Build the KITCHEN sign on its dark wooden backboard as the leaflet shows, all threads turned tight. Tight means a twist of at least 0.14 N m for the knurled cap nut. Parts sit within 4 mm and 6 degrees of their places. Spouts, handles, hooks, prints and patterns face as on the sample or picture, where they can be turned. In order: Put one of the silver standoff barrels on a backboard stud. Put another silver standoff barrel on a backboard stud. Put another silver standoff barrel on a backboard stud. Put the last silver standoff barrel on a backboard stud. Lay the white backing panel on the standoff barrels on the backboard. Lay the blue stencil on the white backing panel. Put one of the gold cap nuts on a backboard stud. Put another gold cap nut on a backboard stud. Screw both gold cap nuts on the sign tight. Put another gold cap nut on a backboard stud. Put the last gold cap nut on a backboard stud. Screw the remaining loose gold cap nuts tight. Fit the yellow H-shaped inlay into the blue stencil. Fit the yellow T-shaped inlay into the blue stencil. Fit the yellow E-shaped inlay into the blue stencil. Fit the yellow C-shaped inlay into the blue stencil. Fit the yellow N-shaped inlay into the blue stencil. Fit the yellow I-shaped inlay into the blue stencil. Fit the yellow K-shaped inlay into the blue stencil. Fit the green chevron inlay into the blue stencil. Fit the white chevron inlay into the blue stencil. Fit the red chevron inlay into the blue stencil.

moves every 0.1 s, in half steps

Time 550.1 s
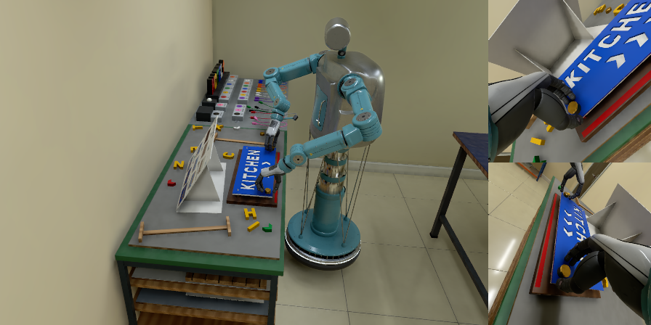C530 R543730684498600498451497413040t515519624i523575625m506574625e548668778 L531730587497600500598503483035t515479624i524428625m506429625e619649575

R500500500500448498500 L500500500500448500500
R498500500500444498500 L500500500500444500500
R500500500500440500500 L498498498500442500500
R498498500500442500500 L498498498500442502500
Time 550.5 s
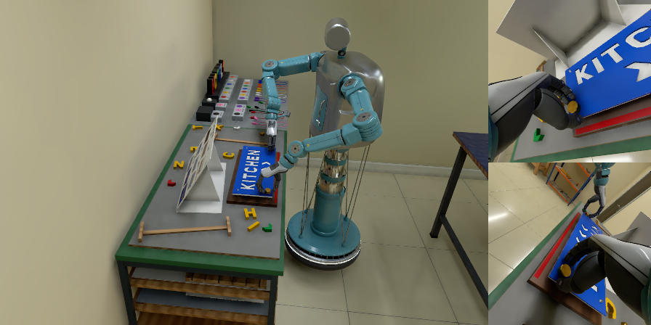C530 R543730684500600498490498401040t515519624i523575625m506574625e544657777 L531730588497600499598503521035t515478624i524428625m506429625e619650575

R498500498500444500500e496486482 L498500498500444502500
R498500498500444500500e507536493 L498500500500446502500
R502500500500444498500e514564495 L498500502500446500500
R500500502500434500500e518568478 L500500500500446500500e467514507
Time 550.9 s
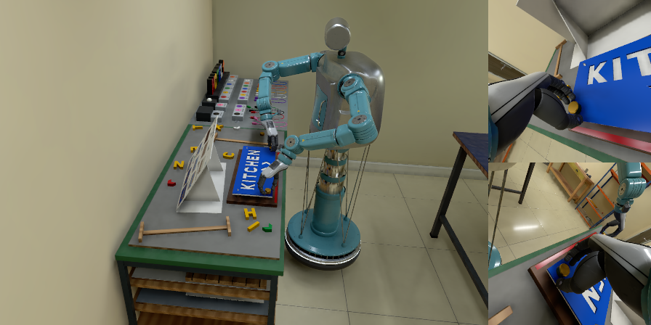C530 R542730684501600498529498404040t515519624i523575625m506574625e545661774 L531730587497600498582504557035t515478624i524428625m506429625e615653576

R502502500500416500500 L500500500500446500500
R502500500500402500500 L500500500500456500500
R502500498500394500500 L500502500500476498500
R500500498500402500500
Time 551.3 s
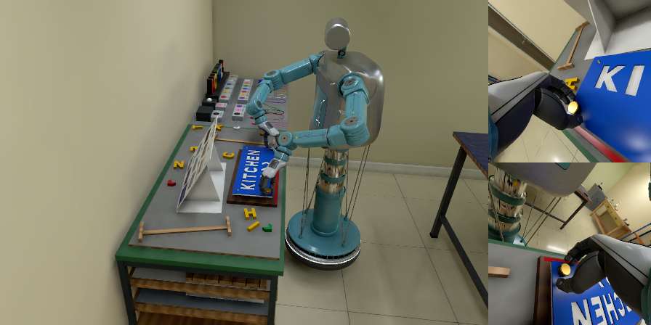C530 R543730684502600498576497435040t515519624i523575625m506574625e548668758 L531730587497600497562504579035t515478624i524428625m506429625e609656578

R502498500500420500500
R500498502500446502500
R498500502500474502500
R498502500502492502500
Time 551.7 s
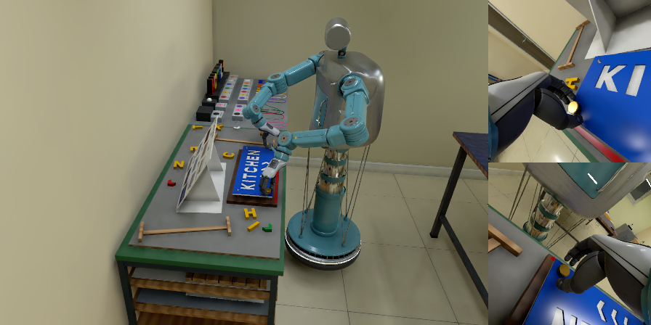C530 R543730684504600499598496480040t515519624i523575625m506574625e552666744 L531730587498600497561503579035t515478624i524428625m506429625e609656578

hold
hold
R498500500500506502500t500502501i500498500m500498500 L500498500500506502500t500498500i500501500m501501500
R498500498500514502500t500507501i500492500m500492500 L500498500500512502500t500492500i500507500m501507500
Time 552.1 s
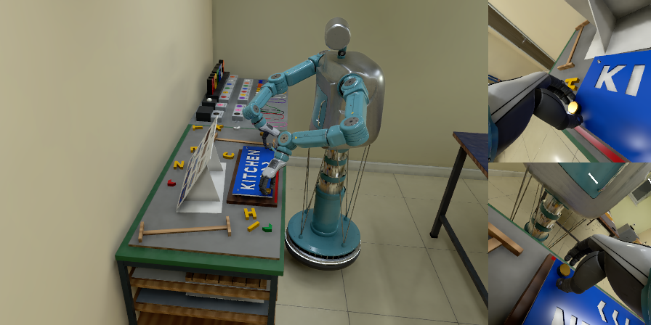C530 R543730684503600499598497479040t515520624i523574625m506574625e552666743 L531730587498600497562504578034t515478624i524429625m506429625e609655578

R500500498500530500500t500512500i500488500m500488500e486500540 L502500500500528500500t500491500i500509500m500508500
R500500500500550500500t500509500m500492500 L502500500500548500500t500492498i499503499m500503499
R498500502500574500500t501509498i500496499m500496499 L500500500500572500500t501482494i498507497m499507497
R500500502500590500500t503520493i499491496m500493496 L500500500500588500500t503471489i498512496m499512495
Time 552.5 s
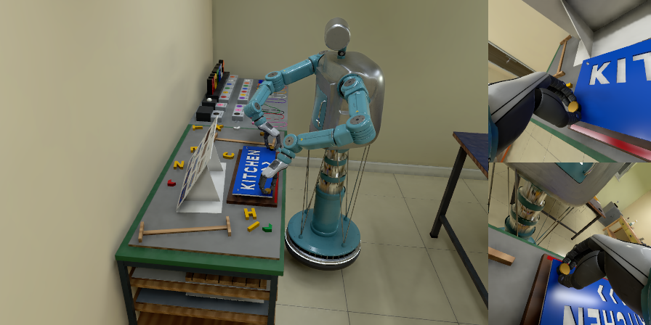C530 R542730684502600499585498447022t514528625i524566626m506564625e548667756 L531730588497600498584503554021t516470624i523434624m506435624e615652576

R500500500498584500500t504530487i498485494m499488493e489500593 L500500498500580500500t503471488i498514496m499513495
R502498500498568498500t504530487i498484494m499488494 L500498498502566500500i498515496m500513495
R504498498498560498500t505530487i497483494m499488495 L500498500502556500500t502472488i498515495
R504498498498556500500t506529488m500489496 L498500500500554502500m500514495
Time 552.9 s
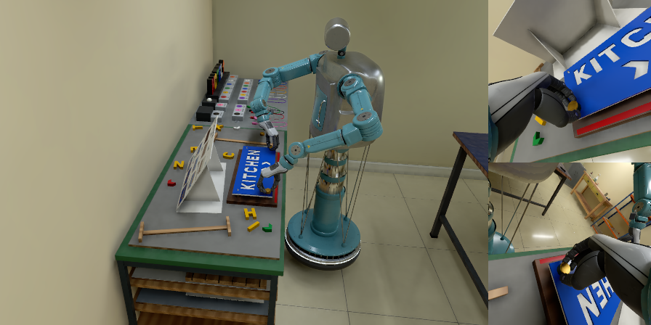C530 R542730684501600498551498414017t513531623i524565625m505561623e546667772 L531730587498600500599502511018t516469623i523435625m506435624e620649575

R504498498498552500500e495476531 L498500500500550502500
R504498496500548500500 L498500500500548502500
R504498496500548500500e500498518 L498500500500548500500
R506498495498550500500e510532523 L498500500500550500500
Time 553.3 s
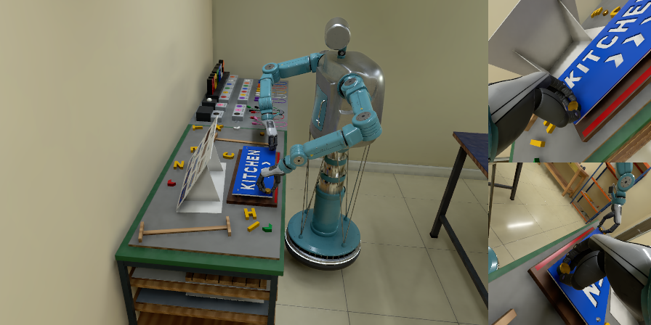C530 R542730684500600498511498401017t513531624i523565625m505561624e546663777 L531730587497600501596503472018t516469623i524436625m506436624e618649576

R506500495498560500500i498484495m500491496e526566524 L498500500500558500500
R504500496500570500500e535578513 L498500500500568500500
R503500494500580500500t507528488i498485495 L498500502502578500500
R503500494500592500500t508528489m500492496 L498500502502590500500
